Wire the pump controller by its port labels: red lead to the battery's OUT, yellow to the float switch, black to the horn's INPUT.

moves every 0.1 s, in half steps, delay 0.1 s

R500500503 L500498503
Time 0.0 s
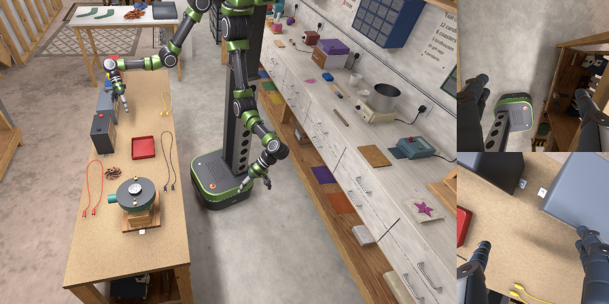C545 R346745599491599491430500571126t500425646i512574647m488574647e418689653 L543744444496600491405493469126t500575645i512426647m488426647e532695536

hold
hold
R503498503
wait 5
R500496506499500501500t500501500i500499500m500499500
R495484515498498510500t500509500i500491500m500491500
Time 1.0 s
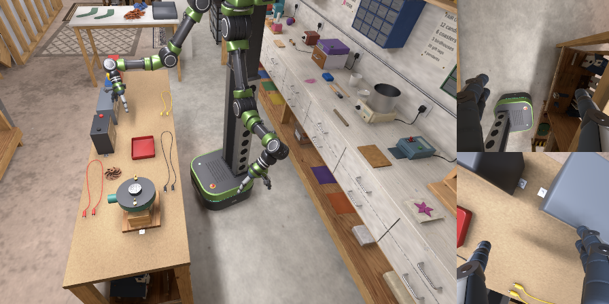C545 R346745599491599491430500571126t500425646i512574647m488574647e418689653 L543744444496600492405493469126t500575645i512426647m488426647e532695536

R487472528496494520500t500512500i500488500m500488500
R478458541497482535500t500511500i500489500m500489500
R475450550501466545500t500510499i500490499m500490499
R474450548506452551500t500511500i500489500m500489500
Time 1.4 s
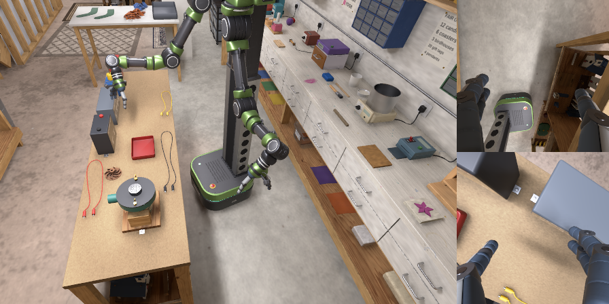C545 R343740604478597488426491566106t500438646i512561647m488561647e421692656 L543744444496600492405493469126t500575645i512426647m488426647e532695536

R475454544512444549500t500511500i500489500m500489500
R475456541518440546500t500512500i500488500m500488500
R474456543522440542500t500511497i500489496m500489496
R474456543524438541500t500511492i500489491m500489491
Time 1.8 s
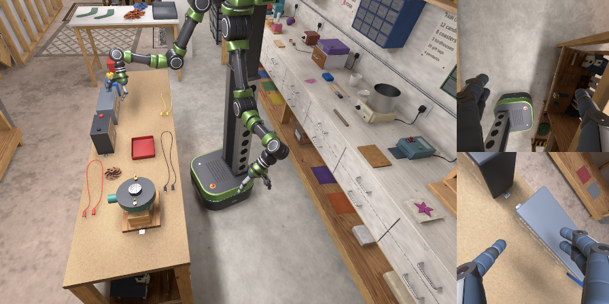C545 R338732611455588483415464538078t500452646i512547647m488547647e426695659 L543744444496600492405493469126t500575645i512426647m488426647e532695536

R474454545526440541500t500513485i500487485m500487485
R474452545528440540500t500512487i500489488m500489488
R472452547531442540500t500511491i500489492m500489492
R474452548534442537500t500510496i500490497m500490497
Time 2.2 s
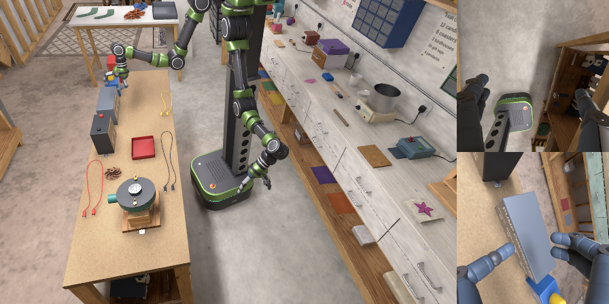C545 R333723618442578478420440500046t500468631i512531632m488531632e428696660 L543744444496600492405493469126t500575645i512426647m488426647e532695536

R472452550537442534500i500494499m500494499
R472450550543442529500t500505500i500495500m500495500
R472448550544444525500t500505500i500496500m500496500
R474446548546446518500t500505498i500496499m500496499
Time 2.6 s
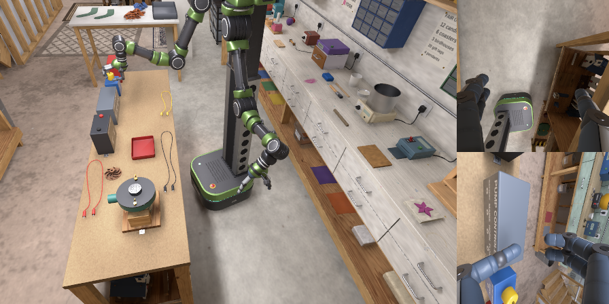C545 R328715627436572473440431460030t500476629i512523631m488523631e428697661 L543744444496600492405493469126t500575645i512426647m488426647e532695536

R474446551548448514500t500502500i500498500m500498500
R474444551548448508500t500505498i500496499m500496499
R474444551549448504500t500499501i500500501m500500501
R475444550548448502500t500499501
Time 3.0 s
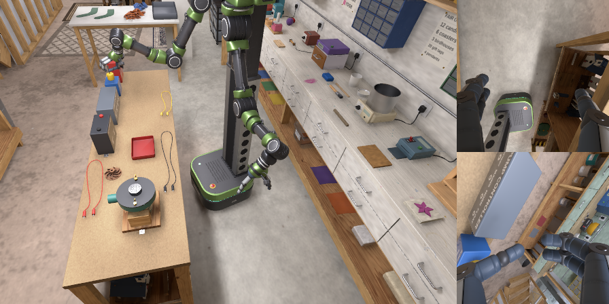C545 R323707634438574473460441430023t500480628i512520630m488520630e424694661 L543744444496600492405493469126t500575645i512426647m488426647e532695536

R476446551549446504500
R476444554549444504500
R478444556552444504500
R478444553552444501500
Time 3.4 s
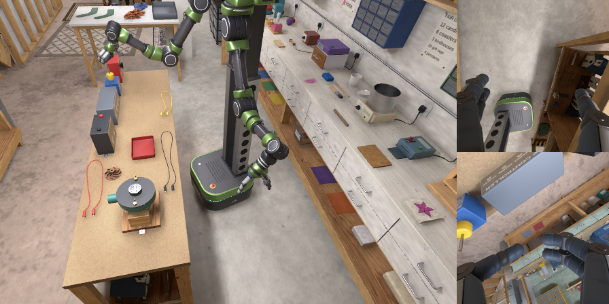C545 R319696643446581477492468406024t500479629i512520631m488520631e418691661 L543744444496600492405493469126t500575645i512426647m488426647e532695536

R479444551554444500500
R476440557554448497500
R473434562552454498500
R475440558540470499500
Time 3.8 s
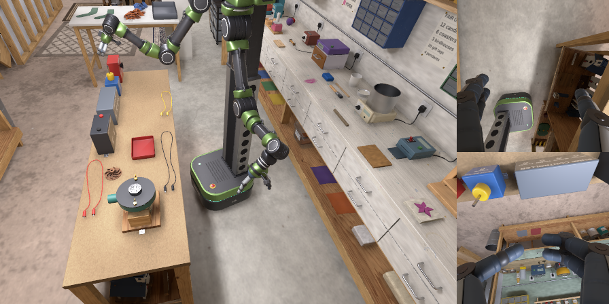C545 R315687653453587487524498403024t500479629i512520631m488520631e414688661 L543744444496600492405493469126t500575645i512426647m488426647e532695536

R479450549524484503500
R486468532
hold
hold
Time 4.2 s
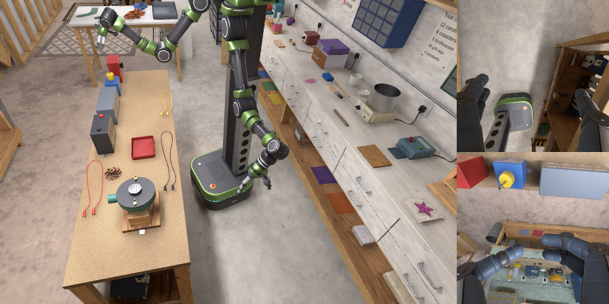C545 R311679660453588495533512407024t500479629i512520631m488520631e409685662 L543744444496600492405493469126t500575645i512426647m488426647e532695536

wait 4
R503500506
hold
hold
hold
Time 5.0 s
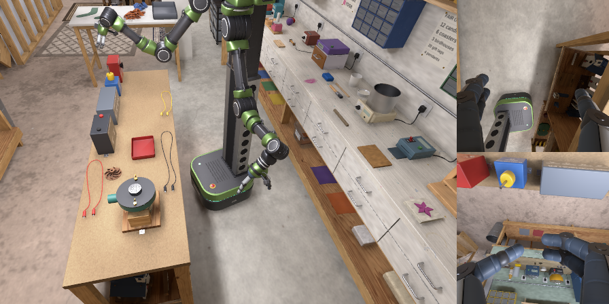C545 R311679660453588495533513407024t500479629i512520631m488520631e409685662 L543744444496600492405493469126t500575645i512426647m488426647e532695536

hold
B501506504
B504516510
B506527516
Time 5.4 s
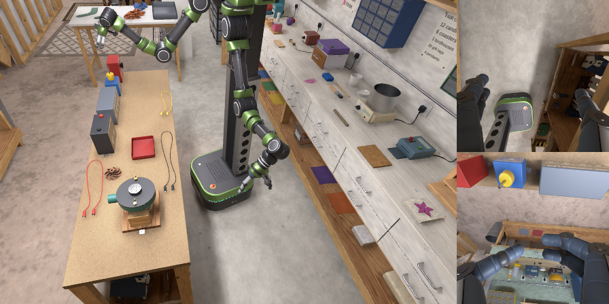C545 R311679658453588494534512407024t500479629i512520631m488520631e409685661 L545744444496600491406493468126t500575645i512426647m488426647e533695535

B508537522
B509546528
R508494490 B511553532
B511557534
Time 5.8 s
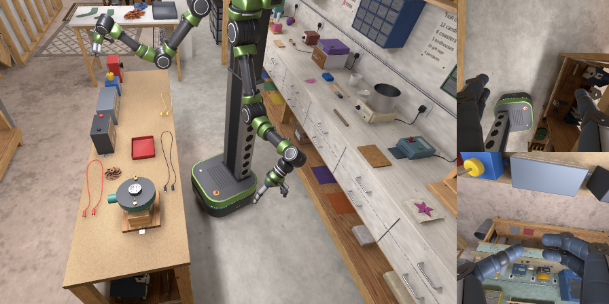C545 R314679626453588491541512410024t500479629i512520631m488520631e412685639 L563744430497600491408493461126t500575645i512426647m488426647e543695522

B511558535
B511556535
R502498509500500500500 B511553533
B510548530
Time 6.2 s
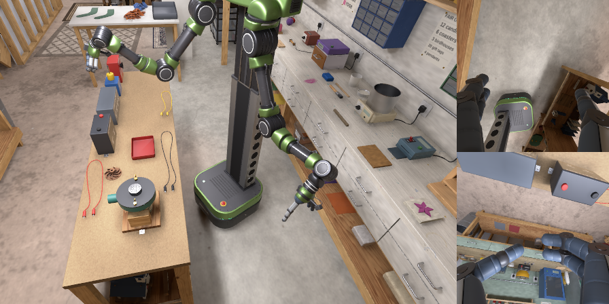C545 R325678581454588486550513414024t500479629i512520631m488520631e419685605 L593745412497600491413493452126t500575645i512426647m488426647e563695502

B508541525
B507532520
B505522513
B503511507
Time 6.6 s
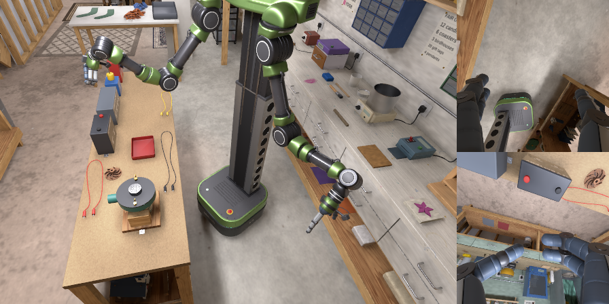C545 R334678551455588484556513418024t500479629i512520631m488520631e427685580 L613745402498600491416493445126t500575645i512426647m488426647e578695489

R495502510 B503505504
B509509508
B518520516
B526530523
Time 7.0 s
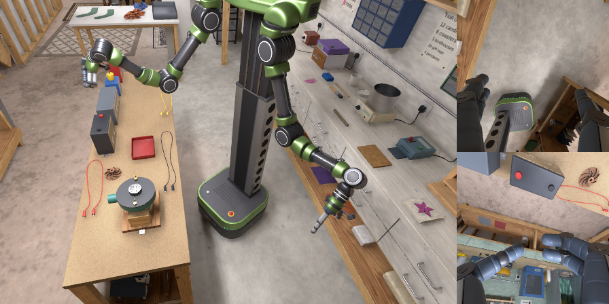C545 R334679545456588482558512419024t500479629i512520631m488520631e428685574 L617743401498599490418493444126t500575645i512426647m488426647e581695485

B533538529
B538544533
B540548536
B541549537
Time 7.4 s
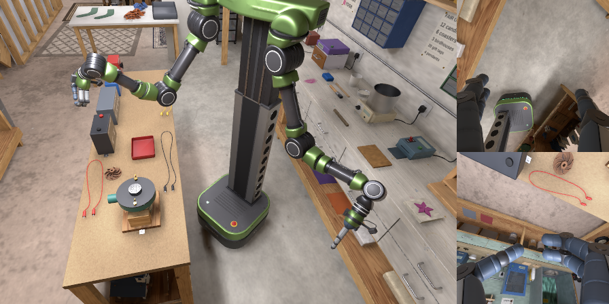C545 R340679501458588478565513425024t500479629i512520631m488520631e430685544 L634745385499600491423493436126t500575645i512426647m488426647e590694468

B540547537
B536543534
B532538530
B527531525
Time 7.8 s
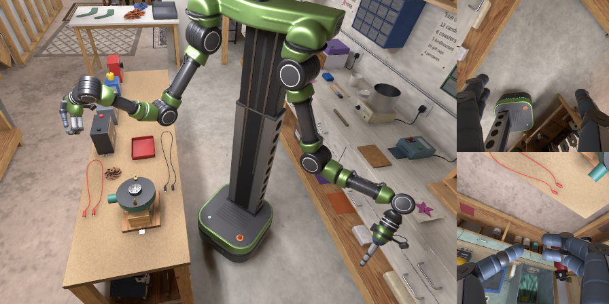C545 R350679456460588474573513432024t500479629i512520631m488520631e436685506 L656745371500600491430493428126t500575645i512426647m488426647e603695449

B520522518
B511513510
hold
hold
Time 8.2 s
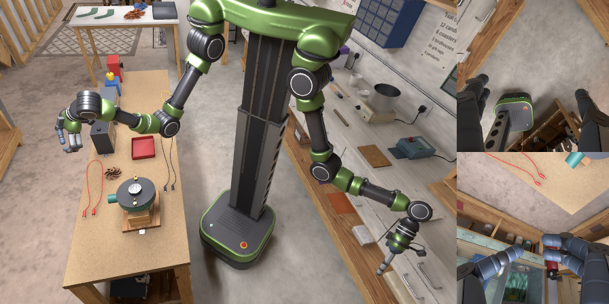C545 R357679435461588473576513436024t500479629i512520631m488520631e440685487 L666745365500600491434493425126t500575645i512426647m488426647e610695440

hold
hold
hold
hold
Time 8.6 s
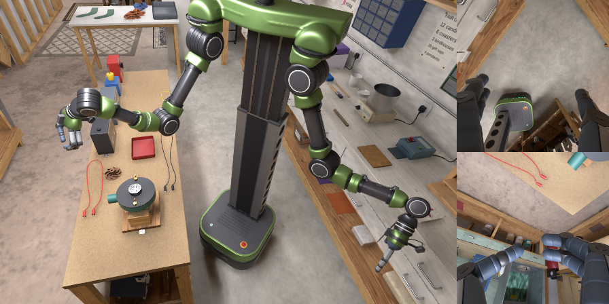C545 R356678438462588472576512436024t500479629i512520631m488520631e440685488 L665744367501600490434493425126t500575645i512426647m488426647e610695440

hold
hold
hold
hold
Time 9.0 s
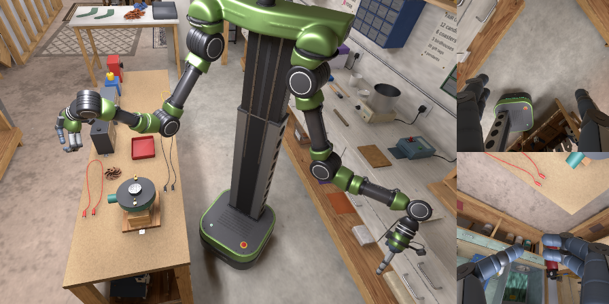C545 R356678436462588472576513436024t500479629i512520631m488520631e440685487 L666745366501600491434493425126t500575645i512426647m488426647e610695439

hold
hold
hold
R500504503 L500504503
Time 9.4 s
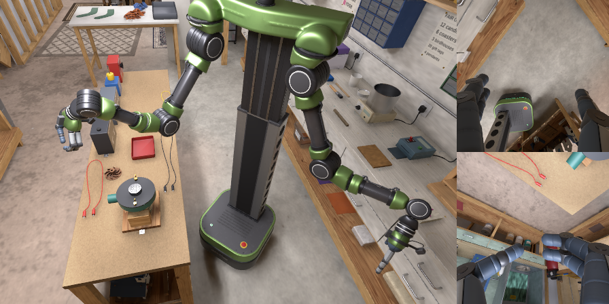C545 R356678437462588472576513436024t500479629i512520631m488520631e440685487 L665744366501600491434493425126t500575645i512426647m488426647e610695439

R498512504e500514500 L500512503e500514500
R500526506e499528499 L498524504e500528500
R500540506e499542499 L500538503e500544500
R500552503e500550500 L500550503e500550500
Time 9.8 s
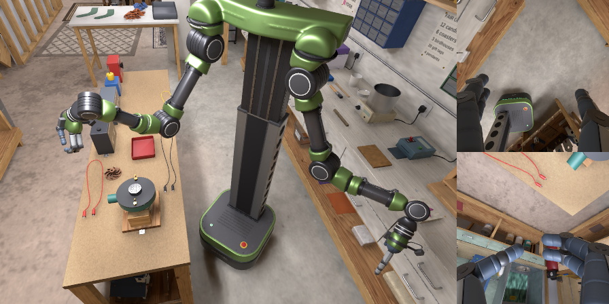C545 R356681437462588472576513436024t500479629i512520631m488520631e440687487 L665747366501600491434493425126t500575645i512426647m488426647e610697439

R499564501e503556503 L500564503e500552500
R500562503e503556503 L500560503e500552500
R500556503e501554501 L500556503e500552500
R500550503e500552500 L500550503e500552500
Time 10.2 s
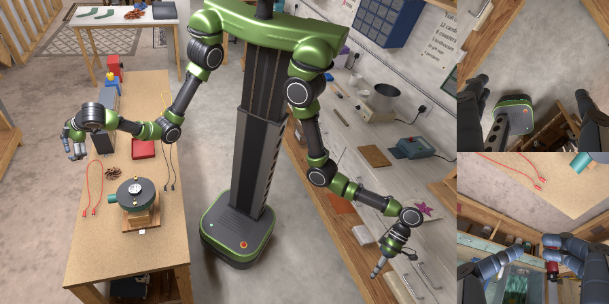C545 R356692437462588472576513436024t500479629i512520631m488520631e441696488 L665758366501600491434493425126t500575645i512426647m488426647e610705440

R500552503e499552499 L500550503e500552500
R500552503e500552500 L500550503e500552500
R500550503e499550499 L499548501e500552500
R500550503e499550499 L499548501e500552500
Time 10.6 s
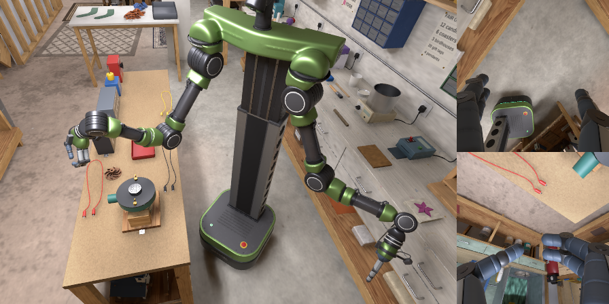C545 R356701437462588472576513436024t500479629i512520631m488520631e441706488 L666767366501600491434493425126t500575645i512426647m488426647e610714440

R500550503e499552499 L499550501e500552500
R498552504e499552499 L500550503e500552500
R498550504e499552499 L500550503e500552500
R498550504e499552499 L500550503e500552500
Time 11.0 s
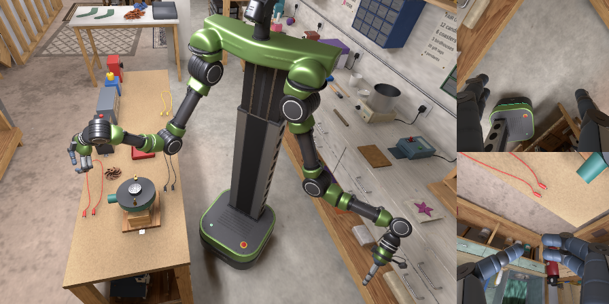C545 R356710437462588472576513436024t500479629i512520631m488520631e441714488 L665776366501600491434493425126t500575645i512426647m488426647e610723439

R500550503e499552499 L500548503e500552500
R500552503e500552500 L500550503e500552500
R500550503e499550499 L500548503e500552500
R500546503e497550497 L500546503e500552500
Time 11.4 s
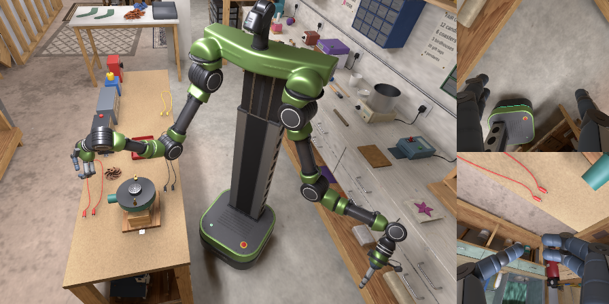C545 R356718437462588472576513436024t500479629i512520631m488520631e441723488 L665784366501600491434493425126t500575645i512426647m488426647e610732440

R500536503e495544494 L500536503e500550500
R500522503e496530496 L499522501e500536500
R500510503
hold
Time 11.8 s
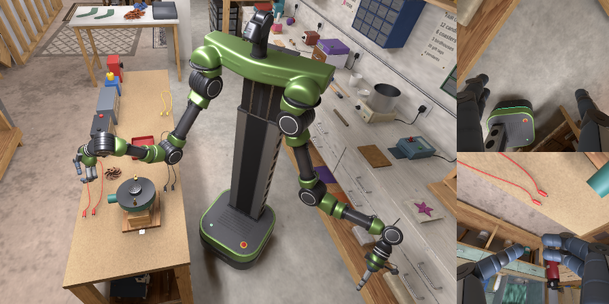C545 R356725437462588472576513436024t500479629i512520631m488520631e440731487 L665791366501600491434493425126t500575645i512426647m488426647e610741440

hold
R496518501504494496500
R489534497510486491500
R478548493518470487500
R471554492522456485500
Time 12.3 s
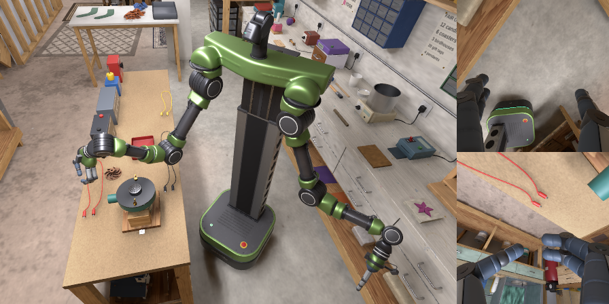C545 R356727437464590473578513438024t500479629i512520631m488520631e440732487 L665791366501600491434493425126t500575645i512426647m488426647e610741439

R468560491526446484500
R471566492528442483500
R479572492528438483500
R486578494525438483500
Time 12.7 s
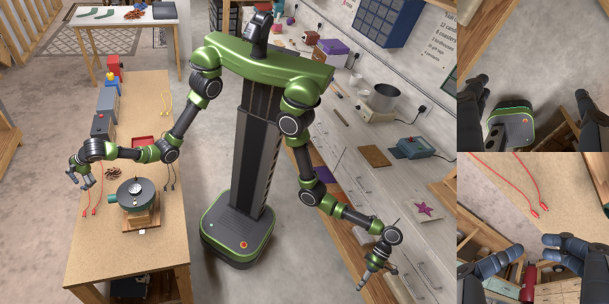C545 R351738435480596480593512465024t500479629i512520631m488520631e436729488 L665791366501600491434493425126t500575645i512426647m488426647e610741439

R497582497521436484500
R504586499516436485500
R508592500512440484500
R511592501509448483500
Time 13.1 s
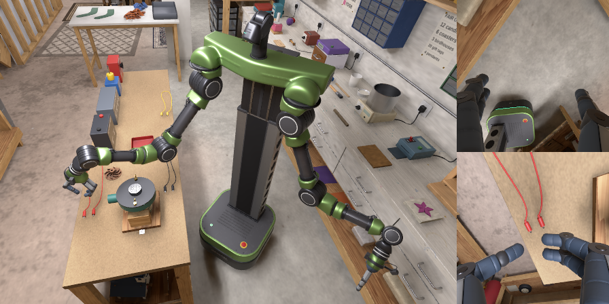C545 R350752434497599489600504504024t500479629i512520631m488520631e434728489 L665791366501600491434493425126t500575645i512426647m488426647e610741439

R507582502508466488500
R504564502505482493500
R501538501
hold
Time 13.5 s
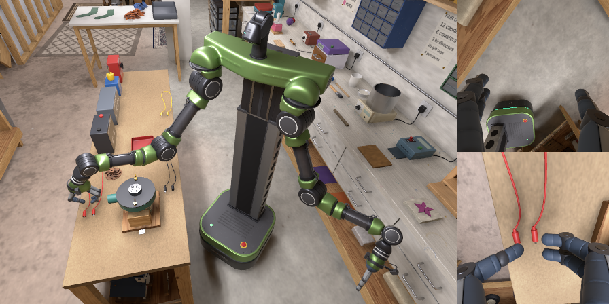C545 R352766434507600495596495527024t500479629i512520631m488520631e433729491 L665791366501600491434493425126t500575645i512426647m488426647e610741439

hold
hold
hold
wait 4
R504512499
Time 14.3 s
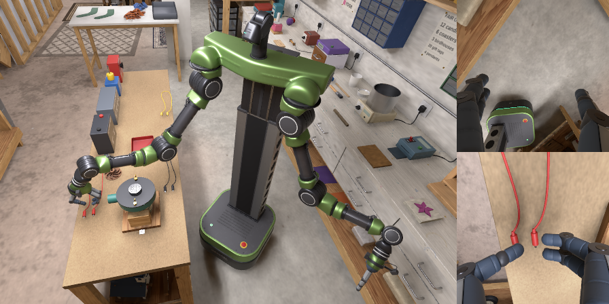C545 R352768433507600495596495528024t500479629i512520631m488520631e433729491 L665791366501600491434493425126t500575645i512426647m488426647e610741439

R509528495499498499500
R512546492
R512552492
R507552496499498501500
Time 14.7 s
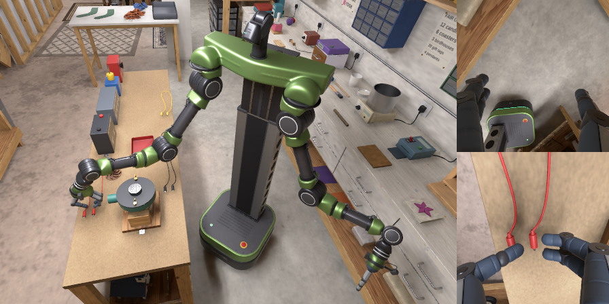C545 R353773432508600495596494529024t500479629i512520631m488520631e434730491 L665791366501600491434493425126t500575645i512426647m488426647e610741439

R504544499
R501536501
R500528503
hold
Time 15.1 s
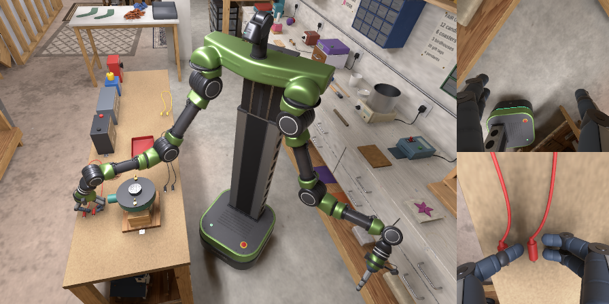C545 R354781432507600495595495529024t500479629i512520631m488520631e436731491 L665791366501600491434493425126t500575645i512426647m488426647e610741439

hold
R503510503
Rt500502502i500495500m500495500
Rt500503502
